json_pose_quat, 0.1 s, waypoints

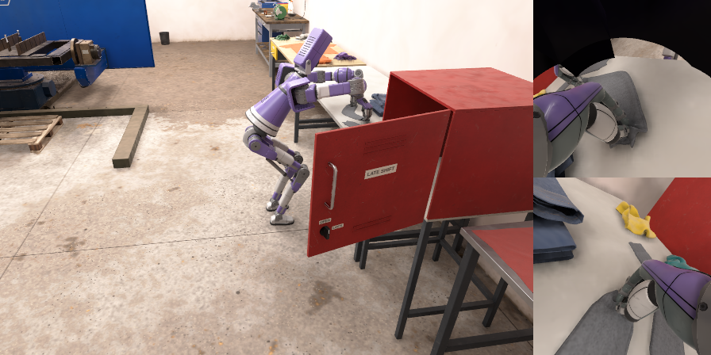R 553 -109 819, 0 0 -100, 56 -83 0, 0, tips 15 44 122, 21 57 125, 4 55 124, -12 53 122. L 559 170 819, 0 0 -100, 42 91 0, 0, tips 16 -42 123, 21 -55 125, 4 -53 124, -12 -49 122. Base. Camera -467 -2408 1742, 13 86 -50, 99 -15 0
{"right": {"position": [0.553, -0.109, 0.819], "rotation": [0.000, -0.957, -0.290, 0.000], "gripper": 0.000, "thumb": [0.015, 0.044, 0.122], "index": [0.021, 0.057, 0.125], "middle": [0.004, 0.055, 0.124], "ring": [-0.012, 0.053, 0.122]}, "left": {"position": [0.559, 0.170, 0.819], "rotation": [0.000, -0.213, -0.977, 0.000], "gripper": 0.000, "thumb": [0.016, -0.042, 0.123], "index": [0.021, -0.055, 0.125], "middle": [0.004, -0.053, 0.124], "ring": [-0.012, -0.049, 0.122]}, "base": [0.000, 0.000, 0.000]}

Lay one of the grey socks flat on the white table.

{"right": {"position": [0.554, -0.110, 0.820], "rotation": [0.001, -0.956, -0.293, 0.000], "thumb": [0.017, 0.053, 0.118], "index": [0.020, 0.049, 0.122], "middle": [0.004, 0.054, 0.123], "ring": [-0.012, 0.054, 0.122]}, "left": {"position": [0.562, 0.172, 0.819], "rotation": [0.002, -0.209, -0.978, 0.001], "thumb": [0.017, -0.053, 0.118], "index": [0.020, -0.047, 0.122], "middle": [0.004, -0.051, 0.124], "ring": [-0.012, -0.051, 0.122]}}
